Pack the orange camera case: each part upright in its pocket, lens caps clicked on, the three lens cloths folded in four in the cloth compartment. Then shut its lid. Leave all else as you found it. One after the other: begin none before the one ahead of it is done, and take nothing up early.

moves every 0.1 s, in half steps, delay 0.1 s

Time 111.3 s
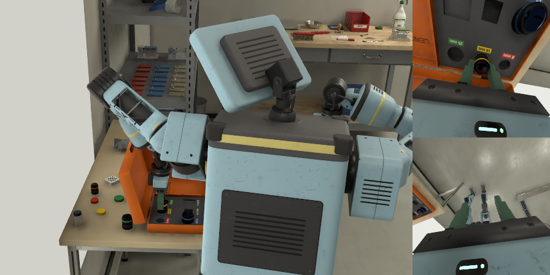C525 R605693643500600501598500481058e672663614 L468755651500600500500500400031e431636627

L501520501
L503522500
L504520501
L504512501
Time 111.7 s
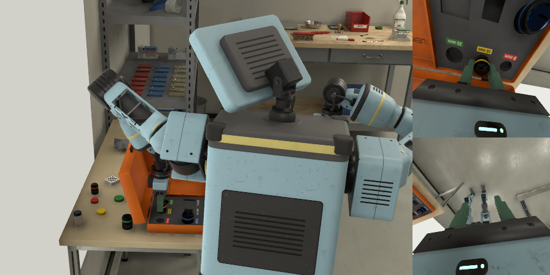C525 R605693643500600501598500481058e672663614 L468757651499600500500500400031e431638628

L504508501
hold
L504502501
hold
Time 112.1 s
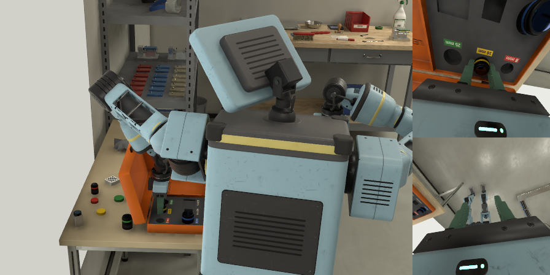C525 R605693643500600501598500481058e672663614 L468759651499600499500499400031e432640629

hold
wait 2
L504498501501500499517
hold
hold
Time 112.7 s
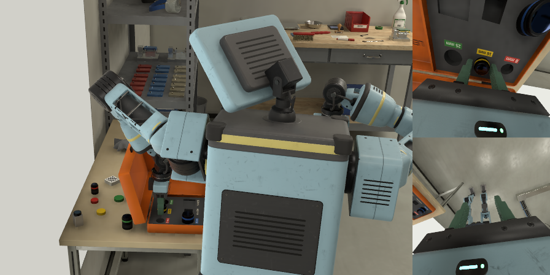C525 R605693643500600501598500481058e672663614 L468759651499600500500500400039e432640629

hold
hold
hold
hold
hold
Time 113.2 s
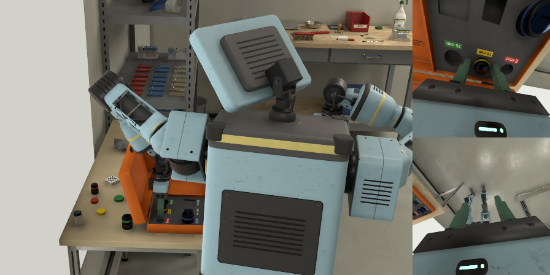C525 R605693643500600501598500481058e672663614 L468759651500600500500500400048e431640629

L500498500
L500494500
L500488500e503488497
L501478499e505480494
L504466498
